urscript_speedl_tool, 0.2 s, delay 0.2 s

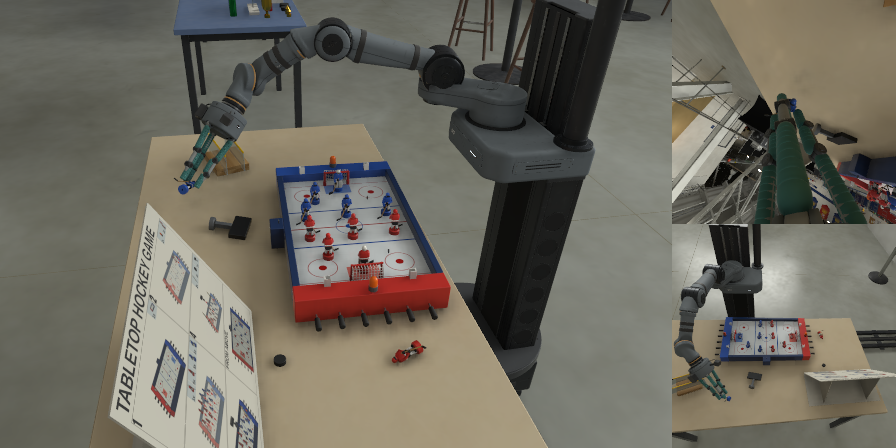R -353 675 1217, -46 66 -60, 41 75 51, 29. Base. Camera 739, 1 55 83, 100 -1 0

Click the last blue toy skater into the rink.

speedl(in_tool([-0.060, -0.002, 0.024, 0.01, 0.49, 0.44]), a=5)
rq_move(208)
set_base([0.000, 0.000, 0.00])
